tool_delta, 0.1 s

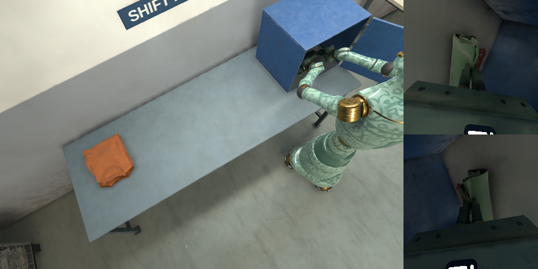R 758 1429 1245, -44 61 66, 29 79 -54, 7. L 588 1433 1152, -33 63 71, -32 -78 54, 7. Base. Camera 1547, -10 92 39, 99 11 0

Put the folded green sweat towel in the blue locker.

R501518496500500500498 L500483495500500500498 B500500500
